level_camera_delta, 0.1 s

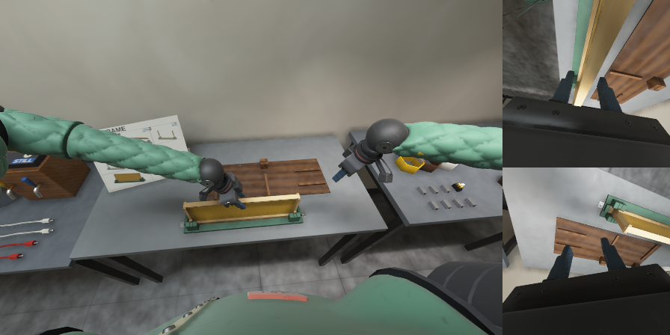R 314 522 400, -12 98 17, -81 0 -58, 50. L -37 643 366, 44 90 4, -8 0 100, 41. Head -9 50. Camera 807, 0 77 64, 100 0 0

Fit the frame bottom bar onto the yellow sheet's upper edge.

R500500500 L496487500500500500500
